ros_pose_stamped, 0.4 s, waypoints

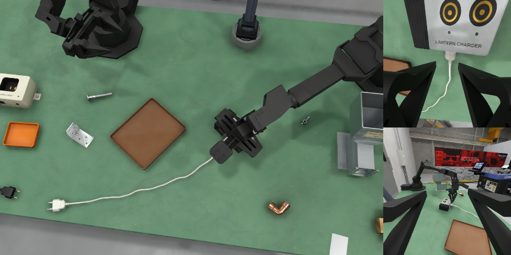R 279 -336 291, 22 98 0, 97 -22 9, 66. L 410 -6 61, -6 -29 -95, 54 79 -28, 35. Camera 773 -14 1055, -36 -10 -93, -19 98 -3
right_pose: {position: {x: 0.2794, y: -0.3364, z: 0.2909}, orientation: {x: -0.533, y: -0.466, z: -0.571, w: 0.415}}
right_gripper: {position: 0.0660}
left_pose: {position: {x: 0.4095, y: -0.0060, z: 0.0606}, orientation: {x: 0.283, y: 0.947, z: -0.151, w: 0.014}}
left_gripper: {position: 0.0353}

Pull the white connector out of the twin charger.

right_pose: {position: {x: 0.2794, y: -0.3364, z: 0.2911}, orientation: {x: -0.533, y: -0.466, z: -0.571, w: 0.415}}
left_pose: {position: {x: 0.4056, y: -0.0107, z: 0.0196}, orientation: {x: 0.275, y: 0.953, z: -0.119, w: -0.035}}
left_gripper: {position: 0.0325}
